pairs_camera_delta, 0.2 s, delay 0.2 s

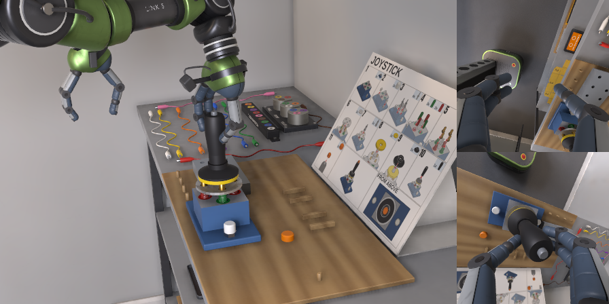R -23 -43 1157, -13 80 58, -62 -52 59, 32, tips 0 -25 145, 12 24 146, -12 24 147. L -290 -90 1335, -1 94 35, 92 -13 38, 68, tips 0 43 145, 12 -42 146, -12 -42 147. Base. Camera 601, -6 -93 -37

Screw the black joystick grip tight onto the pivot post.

R: position x=-3 y=+0 z=+0 rotation rx=+3.3 ry=+52.1 rz=+21.7 grip=-15 thumb thumb_x=+0 thumb_y=+15 thumb_z=-4 index index_x=+0 index_y=-11 index_z=-3 middle middle_x=+0 middle_y=-12 middle_z=-4 | L: position x=+0 y=+0 z=+0 grip=+1 thumb thumb_x=+0 thumb_y=+0 thumb_z=+0 index index_x=+0 index_y=+0 index_z=+0 middle middle_x=+0 middle_y=-1 middle_z=+0 | base forward=+0 left=+0 turn_left=+0.0
